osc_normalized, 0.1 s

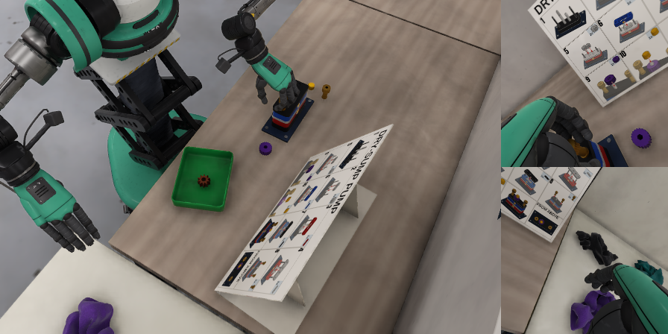R 463 -478 208, 0 0 -100, 100 0 0, 96, tips 15 -12 123, 21 106 124, 4 106 125, -13 107 122, -28 104 102. L 526 64 133, 3 1 -100, -98 -21 -3, 26, tips 15 -22 124, 21 -61 123, 4 -66 124, -14 -79 122, -27 -74 109. Base. Camera 953 -508 997, -34 39 -86, 74 67 1

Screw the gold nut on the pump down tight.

[0.000, 0.000, 0.000, 0.000, 0.000, 0.000, -1.00, 0.000, 0.000, 0.000, 0.000, 0.000, 0.000, 0.000, 0.000, 0.000, 0.000, 0.000, 0.000, 0.000, 0.000, 0.000, 0.007, 0.102, -0.001, 0.000, 0.000, 0.000, 0.44, 0.000, 0.000, 0.000, 0.000, -0.013, 0.002, -0.001, -0.025, 0.009, 0.006, 0.011, -0.001, 0.000, 0.000, 0.000, -0.003, -0.001, -0.001]
